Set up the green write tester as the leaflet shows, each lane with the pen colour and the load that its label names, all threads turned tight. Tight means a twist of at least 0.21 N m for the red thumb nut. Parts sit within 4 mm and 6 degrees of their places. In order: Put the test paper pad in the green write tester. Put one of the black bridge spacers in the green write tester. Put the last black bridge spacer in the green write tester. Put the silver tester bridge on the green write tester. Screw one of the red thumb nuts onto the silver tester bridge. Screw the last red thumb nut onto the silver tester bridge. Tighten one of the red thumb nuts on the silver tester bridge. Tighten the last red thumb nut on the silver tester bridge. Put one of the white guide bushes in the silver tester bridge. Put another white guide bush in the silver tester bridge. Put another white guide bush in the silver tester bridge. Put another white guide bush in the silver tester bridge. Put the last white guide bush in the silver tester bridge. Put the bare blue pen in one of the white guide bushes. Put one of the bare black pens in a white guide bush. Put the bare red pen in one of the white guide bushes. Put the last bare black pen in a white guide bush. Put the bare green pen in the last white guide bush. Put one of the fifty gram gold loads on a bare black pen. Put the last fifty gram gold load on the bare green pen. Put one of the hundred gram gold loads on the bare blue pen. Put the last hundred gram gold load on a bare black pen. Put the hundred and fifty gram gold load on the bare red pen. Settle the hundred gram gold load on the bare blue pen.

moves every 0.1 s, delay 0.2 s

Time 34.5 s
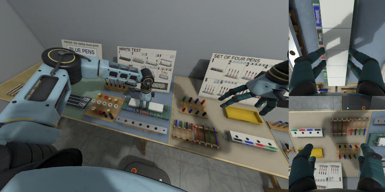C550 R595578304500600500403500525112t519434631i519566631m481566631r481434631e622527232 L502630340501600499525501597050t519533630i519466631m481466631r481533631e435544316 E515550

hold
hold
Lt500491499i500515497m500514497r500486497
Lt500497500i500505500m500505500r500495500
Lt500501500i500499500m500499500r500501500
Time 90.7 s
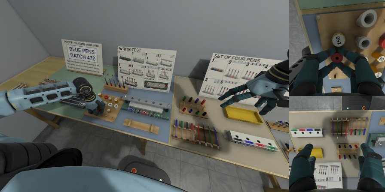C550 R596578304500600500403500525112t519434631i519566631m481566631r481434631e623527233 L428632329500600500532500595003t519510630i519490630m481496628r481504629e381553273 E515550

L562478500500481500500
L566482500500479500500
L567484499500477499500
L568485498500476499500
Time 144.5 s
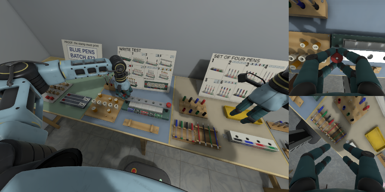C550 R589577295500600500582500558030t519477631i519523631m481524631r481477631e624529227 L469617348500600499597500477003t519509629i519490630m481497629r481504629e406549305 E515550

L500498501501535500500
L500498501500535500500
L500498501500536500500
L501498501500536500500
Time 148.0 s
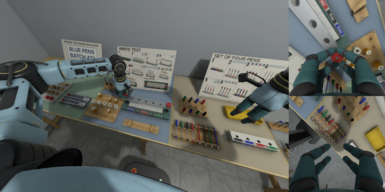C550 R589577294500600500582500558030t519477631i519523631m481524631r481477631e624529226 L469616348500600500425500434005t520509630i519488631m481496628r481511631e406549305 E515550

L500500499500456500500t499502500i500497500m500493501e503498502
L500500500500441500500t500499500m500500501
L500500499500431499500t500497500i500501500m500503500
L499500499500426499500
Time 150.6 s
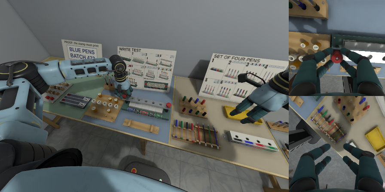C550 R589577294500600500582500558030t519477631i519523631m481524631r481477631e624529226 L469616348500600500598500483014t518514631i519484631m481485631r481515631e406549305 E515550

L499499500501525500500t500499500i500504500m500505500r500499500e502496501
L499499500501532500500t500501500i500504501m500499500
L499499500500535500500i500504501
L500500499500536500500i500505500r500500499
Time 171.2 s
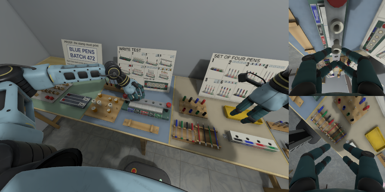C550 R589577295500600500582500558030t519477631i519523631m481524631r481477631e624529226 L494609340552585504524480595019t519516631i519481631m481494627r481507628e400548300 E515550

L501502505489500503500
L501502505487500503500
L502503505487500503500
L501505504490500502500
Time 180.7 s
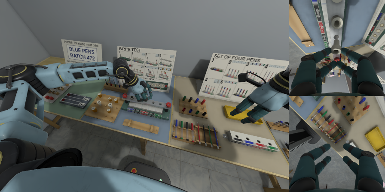C550 R589577294500600500582500558030t519477631i519523631m481524631r481477631e624529226 L505605336552585505525480595019t519516631i519481631m481494628r481506628e405551305 E515550

hold
hold
L500500500
L500501501
L500503502499500501500
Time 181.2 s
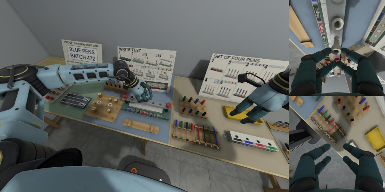C550 R589577295500600500582500558030t519477631i519523631m481524631r481477631e624529226 L505606336553585505524480595019t519516631i519481631m481494628r481506628e405551305 E515550

L500504503498500501500
L500505503
L500506502
L500506500
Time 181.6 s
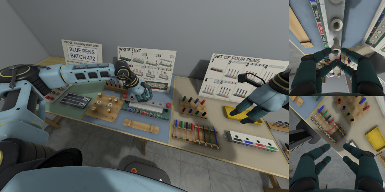C550 R589577295500600500582500558030t519477631i519523631m481524631r481477631e624529226 L505607337552585504525481595019t519516631i519481631m481494628r481506628e406552306 E515550

L499504497
L499502497498500500500
L499501499496500501500
L500502502492500502500
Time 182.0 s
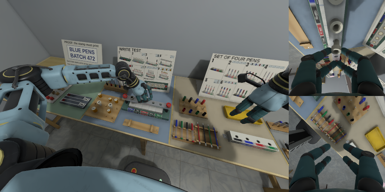C550 R589577294500600500582500558030t519477631i519523631m481524631r481477631e624529226 L505609337552585503525482595019t519516631i519481631m481494628r481506628e407552306 E515550

L501502504490500503500
L502503505488500503500
L502503505488500503500
L501504504489500503500
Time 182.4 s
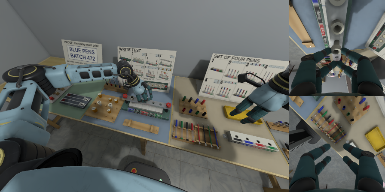C550 R589577295500600500582500558030t519477631i519523631m481524631r481477631e624529226 L505610338550587495525491596019t519516631i519481631m481494628r481506628e409553307 E515550

L500505503t500489497i500519493
L500506501
L499507500
L499507499
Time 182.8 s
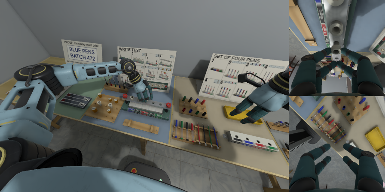C550 R589577294500600500582500558030t519477631i519523631m481524631r481477631e624529226 L506611339547587485525503597019t519516631i519481631m481494628r481506628e413554310 E515550

L499507499
L499506499
hold
hold
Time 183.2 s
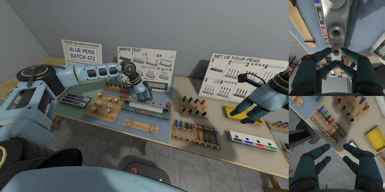C550 R589577294500600500582500558030t519477631i519523631m481524631r481477631e624529226 L506614339547587485525503597019t519516631i519481631m481494628r481506628e414555310 E515550

hold
L500500499
hold
Lt500491497i500515495m500505498r500495498
Lt500497499i500506498m500502499r500498499
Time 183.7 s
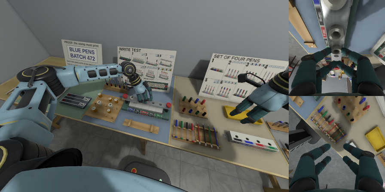C550 R589577294500600500582500558030t519477631i519523631m481524631r481477631e624529226 L506615339547587485525503597019t519516631i519481631m481494628r481506628e414555310 E515550

Lt500501500i500499500m500499500r500501500
Lt500503500i500497500m500497500r500503500
Lt500505500i500495500m500495500r500505500
Lt500511500i500488500m500485502r500516502
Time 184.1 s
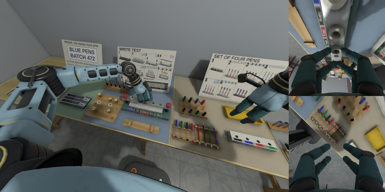C550 R589577294500600500582500558030t519477631i519523631m481524631r481477631e624529226 L506615339547587485525503597021t519517631i519479631m481493628r481507628e414555310 E515550

Lt500509500i500491500m500484503r500517503
Li500498499m500486502r500514502
Lt500501499i500502499r500508501
Li500503500m500495501r500505501
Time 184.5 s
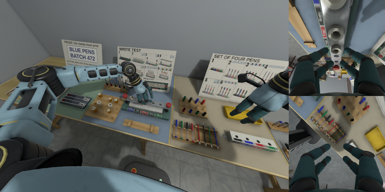C550 R589577294500600500582500558030t519477631i519523631m481524631r481477631e624529226 L506615339547587485525503597040t519527632i519471631m481482630r481519630e414555310 E515550

L499498499
L499492499
L497484500500499500500r500501500
L486477500500497500500
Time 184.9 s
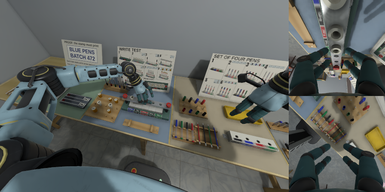C550 R589577294500600500582500558030t519477631i519523631m481524631r481477631e624529226 L506615339547587485525503597039t519528631i519472631m481473631r481527631e414555310 E515550

L471474501500495500500
L454479503500493500500
L442487504500491500500
L435495505500490500500
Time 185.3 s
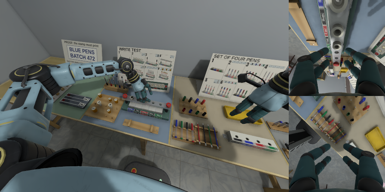C550 R589577294500600500582500558030t519477631i519523631m481524631r481477631e624529226 L502608339548587487522502597038t519528631i519473631m481473631r481528631e410553308 E515550

L432499505501488500500
L432501505501488500500
L431502505500487500500
L431502505500487500500
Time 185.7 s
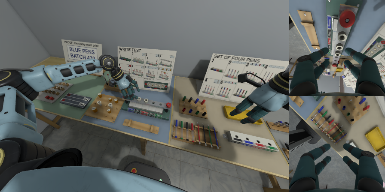C550 R589577294500600500582500557030t519477631i519523631m481524631r481477631e624529226 L483605341549587493511502599038t519528631i519473631m481473631r481528631e396552297 E515550

L431502505500486500500
L432501505501487501500
L432502505501487501500
L433505505500488501500
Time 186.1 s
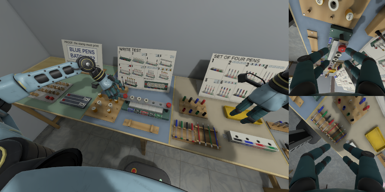C550 R589577295500600500582500557030t519477631i519523631m481524631r481477631e624529226 L460606343550586501496501600038t519528631i519473631m481473631r481528631e385552283 E515550

L434511505500488500500
L443522504500489501500
L455532502500491501500e495503485
L472535501501494501500e499504494
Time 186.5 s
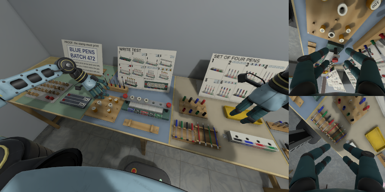C550 R589577295500600500582500558030t519477631i519523631m481524631r481477631e624529227 L438607345550586509482500598038t519528631i519473631m481473631r481528631e380552271 E515550

L486530500501496501500e501504499
L495519499e501502501
L499509499e502501502
Le501501501
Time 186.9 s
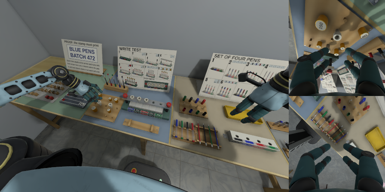C550 R590576295500600500582500557030t519477631i519523631m481524631r481477631e624529227 L426617346548586513474500596038t519528631i519473631m481473631r481528631e379552267 E515550

L500500499500500500500
hold
hold
hold
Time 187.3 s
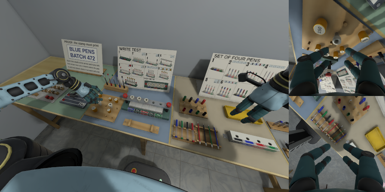C550 R589576295500600500582500558030t519477631i519523631m481524631r481477631e624529227 L426620346548587514473500596038t519528631i519473631m481473631r481528631e379552267 E515550

hold
hold
L501499499
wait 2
L501508499
L501516499
L501522499
L501522499
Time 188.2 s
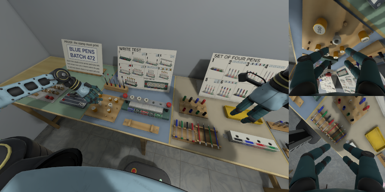C550 R589576295500600500582500558030t519477631i519523631m481524631r481477631e624529227 L426620346548587514473500596038t519528631i519473631m481473631r481528631e379552268 E515550

L501515499
L500508499
hold
hold
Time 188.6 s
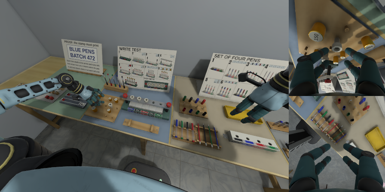C550 R590576295500600500582500558030t519477631i519523631m481524631r481477631e624529227 L426627346548587513473500596038t519528631i519473631m481473631r481528631e380553270 E515550

hold
Lt500489500i500512500m500512500r500488500
hold
Lt500489501i500512500m500513500r500487500
Lt500499500i500503499m500503499r500497499
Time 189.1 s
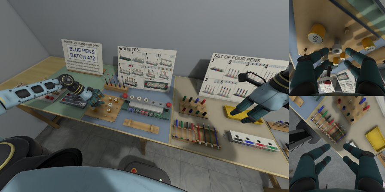C550 R589576295500600500582500558030t519477631i519523631m481524631r481477631e624529227 L426628346548587514473500596034t519525631i519475631m481475631r481526631e380553270 E515550

Lt500496498i500508497m500506497r500494497
Lt500492496i500514494m500510495r500490495
Lt500490496i500516494m500512495r500488495
Lt500489497i500517494m500511496r500489496
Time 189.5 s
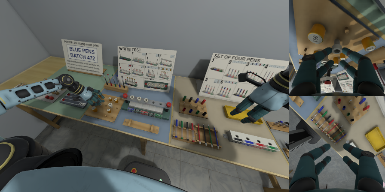C550 R589576295500600500582500558030t519477631i519523631m481524631r481477631e624529227 L426628346548587514473500596021t519519631i519481631m481485630r481515630e380553270 E515550

L500495499t500489497r500494498
L500487499m500505498
L501477499i500517493
L501468499500501500500
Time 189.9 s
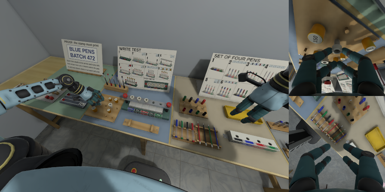C550 R589576295500600500582500558030t519477631i519523631m481524631r481477631e624529227 L426628346548587514473500596019t519518631i519482631m481494627r481506627e380553270 E515550

L506459497501502500500
L515451496502505500500
L528451494502507500500
L542459493503508501500
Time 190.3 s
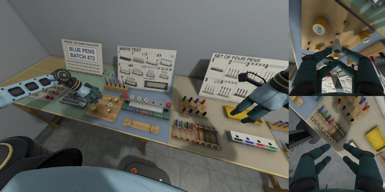C550 R590576295500600500582500558030t519477631i519523631m481524631r481477631e624529227 L427619346548587514474499596019t519518631i519482631m481494627r481507627e379552267 E515550

L555470491503509500500
L562481490504510500500
L566489489504511500500
L566493489504511500500e512500531
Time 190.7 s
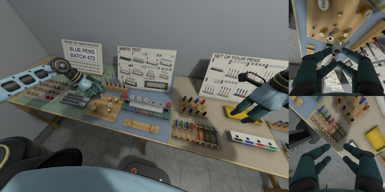C550 R590576295500600500582500558030t519477631i519523631m481524631r481477631e624529227 L439605345548587513481496598019t519518631i519482631m481494627r481507627e379551269 E515550

Re500498499 L566494488504512500500e516497534
L566494489505512499500
L566494489505512499500
L566494489505511499500
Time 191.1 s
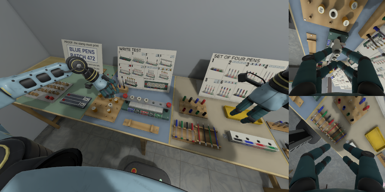C550 R589577295500600500582500558030t519477631i519523631m481524631r481477631e624529227 L460602342549587510494492599019t519518631i519482631m481494627r481507627e383552278 E515550

L566494488505511499500
L566494488505511499500
L566495489504510499500
L565496489504510499500e543496538
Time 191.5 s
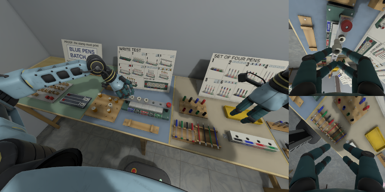C550 R589577295500600500582500558030t519477631i519523631m481524631r481477631e624529226 L482600338550586508507486599019t519518631i519482631m481494627r481507627e391551291 E515550

L563500490504509499500e545497535
L559506491503508498500e545498530
L548513492503506498500
L530518495
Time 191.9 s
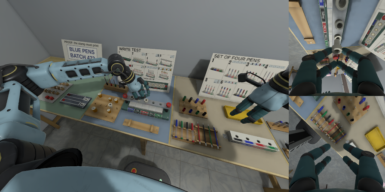C550 R589577295500600500582500558030t519477631i519523631m481524631r481477631e624529226 L504599335551586506519482597019t519518631i519482631m481494627r481507627e404550304 E515550

L514517497
hold
hold
hold
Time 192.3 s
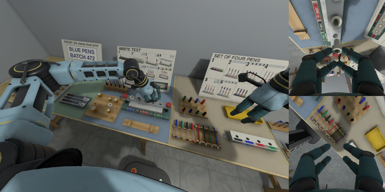C550 R589577294500600500582500558030t519477631i519523631m481524631r481477631e623529226 L516604334553585505524480595019t519518631i519482631m481494627r481507627e414550310 E515550

hold
hold
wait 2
L498500500
hold
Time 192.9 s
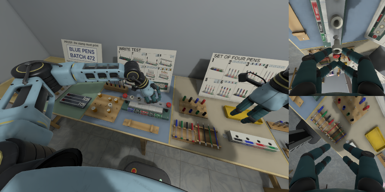C550 R589577294500600500582500557030t519477631i519523631m481524631r481477631e624529226 L517605334553585505523479595019t519518631i519482631m481494627r481507627e414551310 E515550

hold
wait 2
L499502499
L500504499501501500500
L500506500
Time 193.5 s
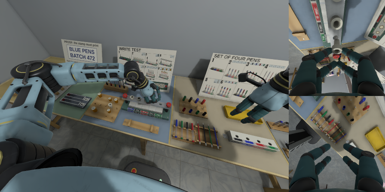C550 R589577294500600500582500558030t519477631i519523631m481524631r481477631e624529226 L517605334553585505523479595019t519518631i519482631m481494627r481507627e414551310 E515550

L500507500
L499507499
L499505497
L498503496
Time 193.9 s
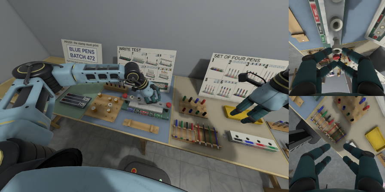C550 R589577294500600500582500558030t519477631i519523631m481524631r481477631e624529226 L517607334553585506524478595019t519518631i519482631m481494627r481507627e414552310 E515550

L499502498498499501500
L499501501495499502500
L501502503491500503500
L501502504488500503500
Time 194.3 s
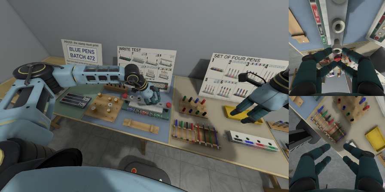C550 R589577294500600500582500558030t519477631i519523631m481524631r481477631e624529226 L516609333553585505524479595019t519518631i519482631m481494627r481507627e414553310 E515550

L501503505487500503500
L501503505488500503500
L500505503491500502500
L500505502
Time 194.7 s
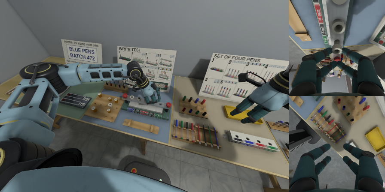C550 R589577294500600500582500558030t519477631i519523631m481524631r481477631e624529226 L517609335550586495524491597019t519518631i519482631m481494627r481507627e417553312 E515550

L500506500
L499507500
L499507499
L499507500
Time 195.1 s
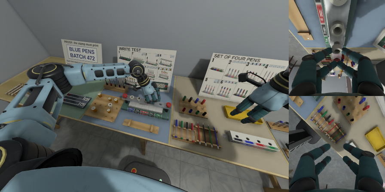C550 R589577294500600500582500558030t519477631i519523631m481524631r481477631e624529226 L517611336549587488524499597019t519518631i519482631m481494627r481507627e420555313 E515550

hold
hold
hold
L499500499
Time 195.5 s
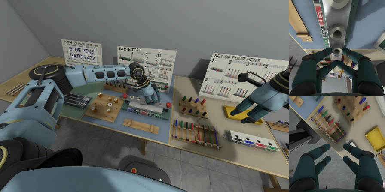C550 R589577294500600500582500558030t519477631i519523631m481524631r481477631e624529226 L517614336549587488524499597019t519518631i519482631m481494627r481507627e420556313 E515550

hold
hold
Lt500494498i500509497m500503499r500497499
Lt500499500i500501500m500501500r500499500
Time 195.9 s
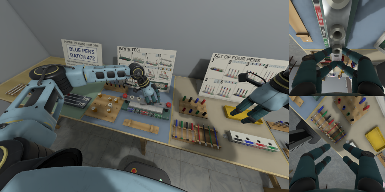C550 R589577294500600500582500558030t519477631i519523631m481524631r481477631e624529226 L517614336549587489524499597019t519518631i519482631m481494627r481507627e420556313 E515550

Lt500502500i500498500m500498500r500502500
Lt500504500i500496500m500496500r500504500
Lt500509499i500492499m500487501r500513501
Lt500510500i500491500m500484503r500516503
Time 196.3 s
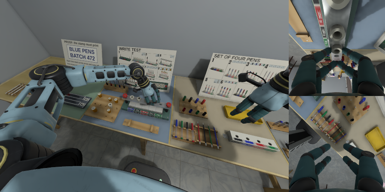C550 R589577294500600500582500558030t519477631i519523631m481524631r481477631e624529226 L517614336549587489524499597023t519519631i519480631m481493628r481508628e420556313 E515550

Lt500505500i500495500m500485503r500514503
Lm500490502r500510502
L500495499m500494501
L499488499
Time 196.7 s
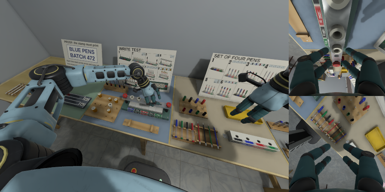C550 R589577294500600500582500558030t519477631i519523631m481524631r481477631e624529226 L517614336549587489524499597039t519528631i519473631m481477630r481523630e420556313 E515550

L492480499500503500500
L478475500500506500500r500501500
L460477501500511500500m500499500
L445484502500515500500
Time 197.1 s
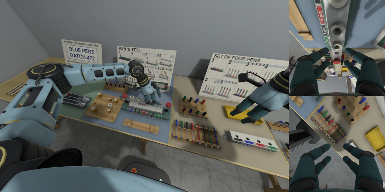C550 R589577294500600500582500558030t519477631i519523631m481524631r481477631e624529226 L516610336548587488526499597038t519527631i519473631m481474631r481526631e419555312 E515550

L435491502500518500500
L431497502499521501500
L429500502499522501500e470499480
L429502502499524501500e476499482
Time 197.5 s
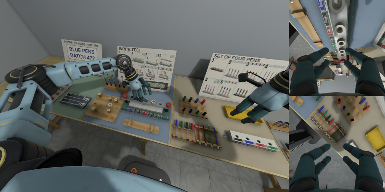C550 R589577294500600500582500558030t519477631i519523631m481524631r481477631e624529226 L499605336546587481541498591038t519527631i519473631m481473631r481527631e409554308 E515550

L429502502499524500500e478497483
L429502502499524501500
L429504502499523501500
L429507503500522501500
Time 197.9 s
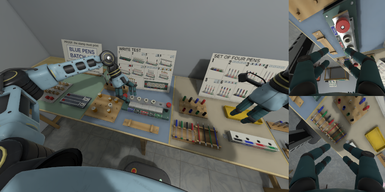C550 R589577295500600500582500558030t519477631i519523631m481524631r481477631e624529226 L475605337539587469563499577038t519527631i519473631m481473631r481527631e400553301 E515550

L434516502499520501500
L444528502499518501500
L460535501499515501500
L477535500500510501500
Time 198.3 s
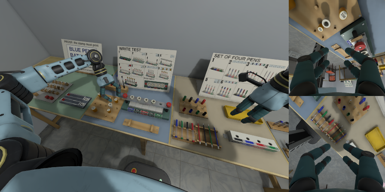C550 R589576295500600500582500558030t519477631i519523631m481524631r481477631e624529226 L453608338531587460580499560038t519527631i519473631m481473631r481527631e395553295 E515550

L489527499
L496516498
hold
hold
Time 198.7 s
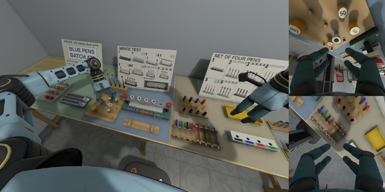C550 R589576295500600500582500557030t519477631i519523631m481524631r481477631e624529226 L445619337526586457586500551038t519527631i519473631m481473631r481527631e395556295 E515550

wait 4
L501499499
hold
hold
hold
